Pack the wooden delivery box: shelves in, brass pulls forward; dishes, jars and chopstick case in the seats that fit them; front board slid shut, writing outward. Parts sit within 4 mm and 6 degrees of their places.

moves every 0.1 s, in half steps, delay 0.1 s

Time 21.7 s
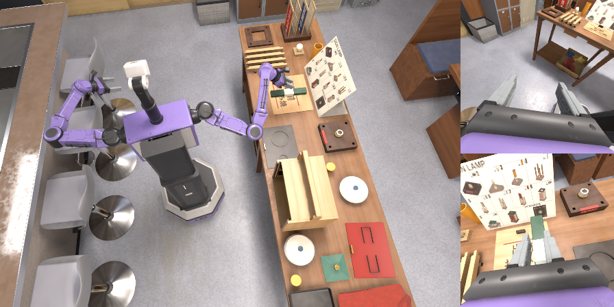C566 R571841516575565511516499401028e514845438 L304850527566554552562500421080e259814415

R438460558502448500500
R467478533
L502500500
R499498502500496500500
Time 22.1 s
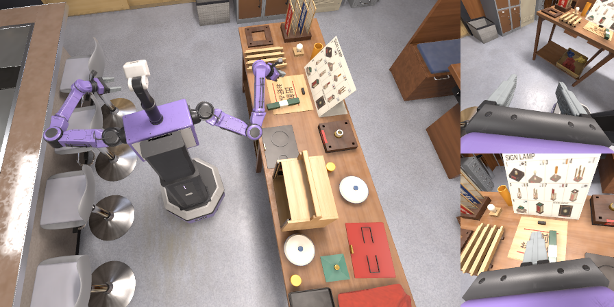C566 R559833527568564535546500411000e513847440 L304850527566554552562500421080e259814415

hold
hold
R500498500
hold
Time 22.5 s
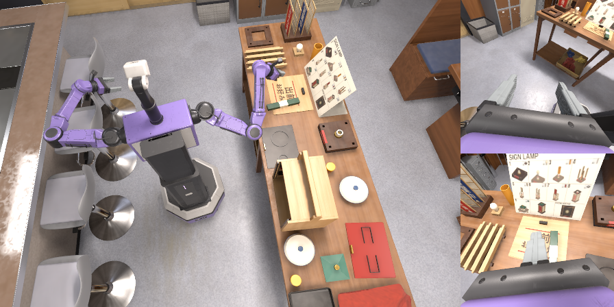C566 R559833527568564536548499412000e513847440 L304850527566554552562500421080e259814415

hold
R499516504498506500540
R498536511496514499540
R498570519493524497540
R499598523493532497529
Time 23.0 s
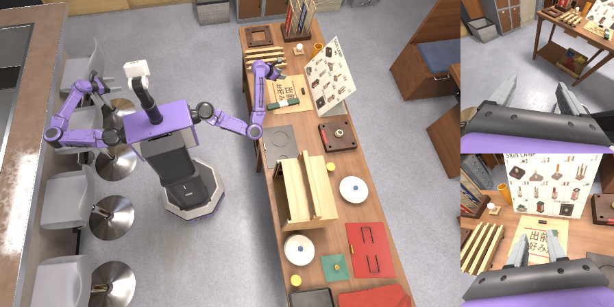C566 R559836528569564533544498410046e514847440 L304850527566554552562500421080e259814415

R498618519493534497500
R499626506495532497500
R501626485500524498500
R503624462502514500500
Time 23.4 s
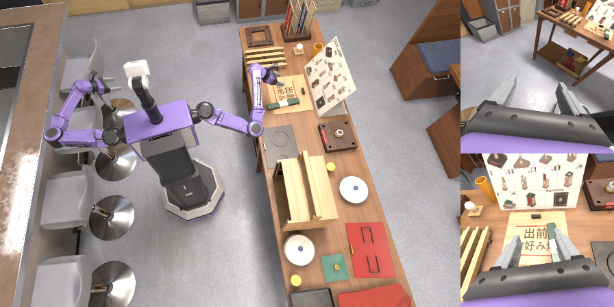C566 R559858531575564516525494403066e514848442 L304850527566554552562500421080e259814415

R505618443506506501500e455548433
R505608433507500503500e453530415
R506588437507498503500e466498416
R504564448507498503500e485464428
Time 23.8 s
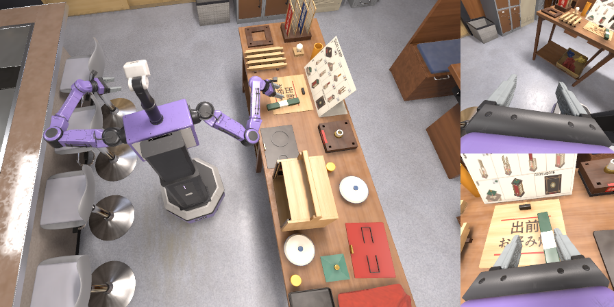C566 R560874522575564516523497403066e508853433 L304850527566554552562500421080e259814415

R503536469505498503500e497458453
hold
R499504496
R500502498
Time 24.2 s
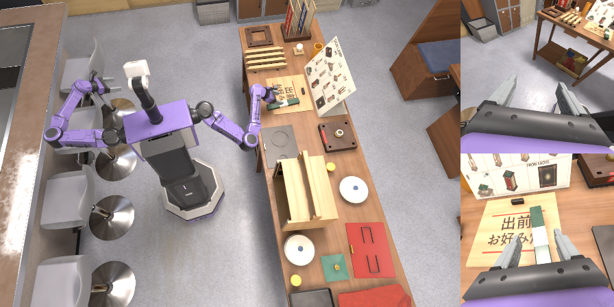C566 R560881517574564518524500403066e507848424 L304850527566554552562500421080e259814415

hold
hold
R513514503e507492503
R524532507e514480507
R537552510e520474514
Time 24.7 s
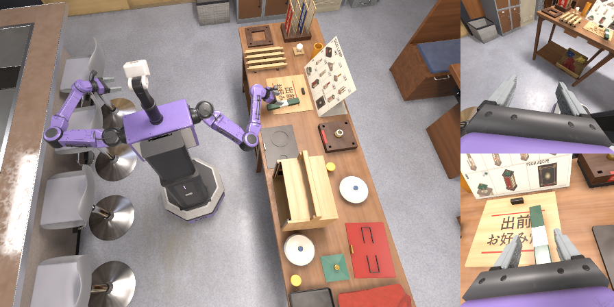C566 R561882517574564518524500403066e507847424 L304850527566554552562500421080e259814415

R544562510e523468519
R537562508e522470522
R528554506e519472518
R515540503e516474515
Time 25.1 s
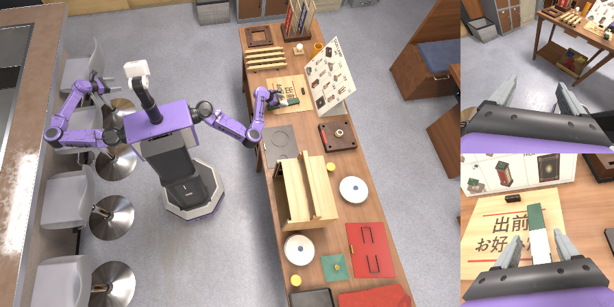C566 R568892519574565518523500403066e510843427 L304850527566554552562500421080e259814415

R508526500e511480510
R504512501e508486506
hold
hold
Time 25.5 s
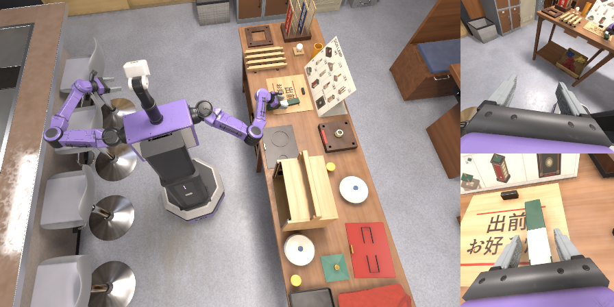C566 R569896519574565518524500403066e512839429 L304850527566554552562500421080e259814415

R500500500500498498462
hold
hold
R500500500500500500500
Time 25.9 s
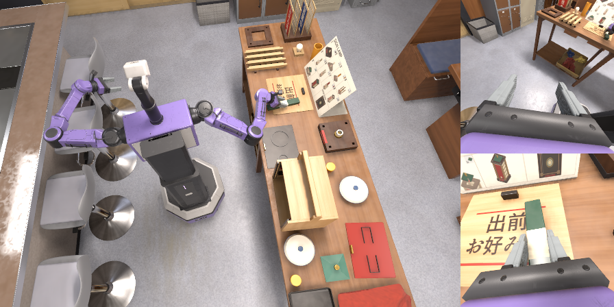C566 R569896519574564519524500403039e513839429 L304850527566554552562500421080e259814415

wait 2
R500482500
R497462503
R484450510500498500500
R464448523500494500500
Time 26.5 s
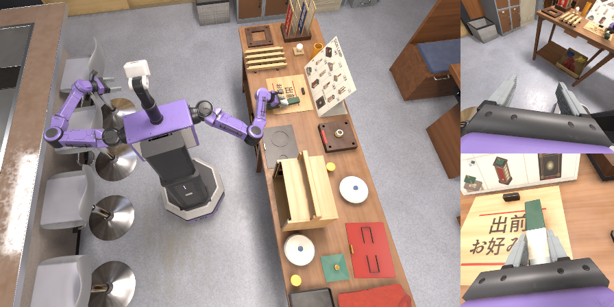C566 R569892519574564519524500403039e513837429 L304850527566554552562500421080e259814415

R431448547500486500500
R401446569500480500500
R378446584500476500500
R367444591500474500500
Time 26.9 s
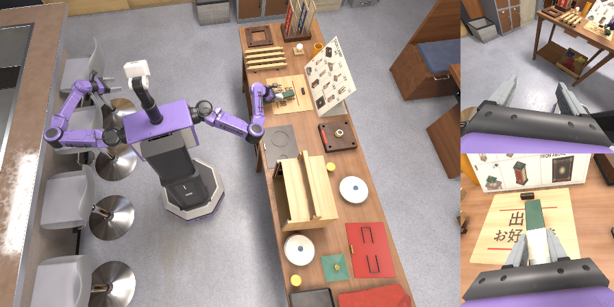C566 R558884527573564524532500405039e514835430 L304850527566554552562500421080e259814415

R364444592500472500500
R361444589500472500500
R360440587500470500500
R359438583500468500500
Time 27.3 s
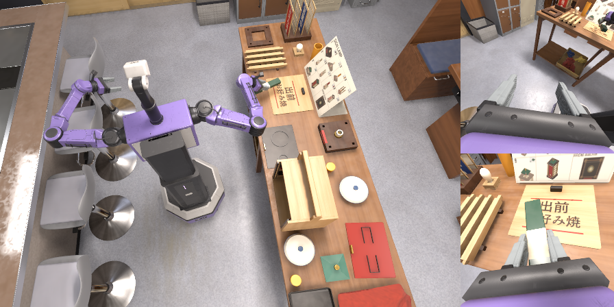C566 R535875542568564535546500411039e518832440 L304850527566554552562500421080e259814415

R358432579500466500500
R357430573500464500500
R356424567500464500500
R357422563500462500500
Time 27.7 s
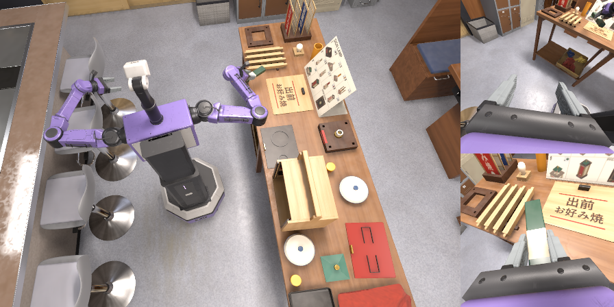C566 R512864555560564547562500422039e520828454 L304850527566554552562500421080e259814415

R355418557500460500500
R355418549500460500500
R353414537500458500500
R350412527500458500500
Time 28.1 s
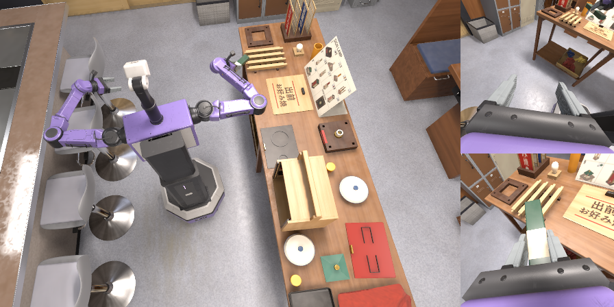C566 R485849564547564561580499439039e519824473 L304850527566554552562500421080e259814415

R348412518500458502500
R350412507500458502500
R348412493500458500500
R351414480500460500500
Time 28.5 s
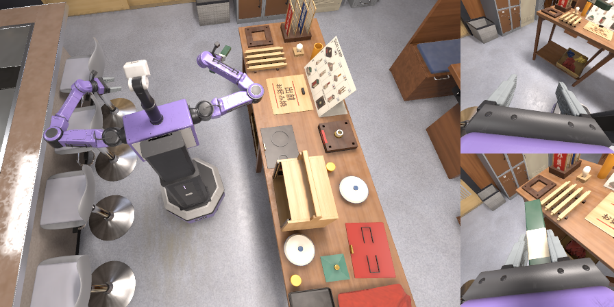C566 R463836567533565569590500457039e516820484 L304850527566554552562500421080e259814415

R352414467502462500500
R356416456502466500500
R359416445500470500500e438436574
R362418436500474502500
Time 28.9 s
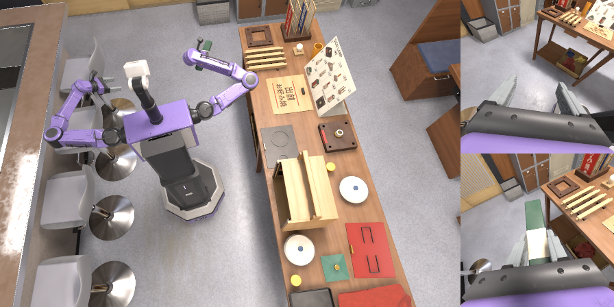C566 R436821560517564575598499479039e506808500 L304850527566554552562500421080e259814415

R364420430500476502500
R365422425500476502500
R368422422500478500500
R369422418500480500500
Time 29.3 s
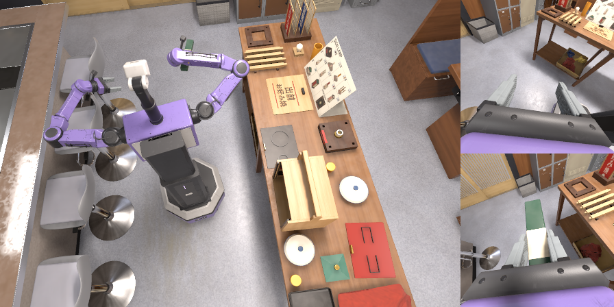C566 R417809550507564576600500491039e495798508 L304850527566554552562500421080e259814415

R371424417500482500500
R375426417500484502500
R395438428500486502500
R421454443500490502500
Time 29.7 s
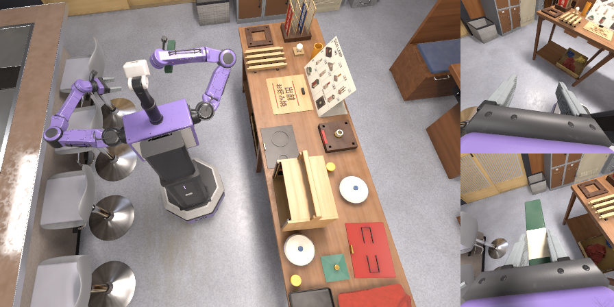C566 R396797536500564577600499501039e477783513 L304850527566554552562500421080e259814416

R453472468
hold
hold
R500498500
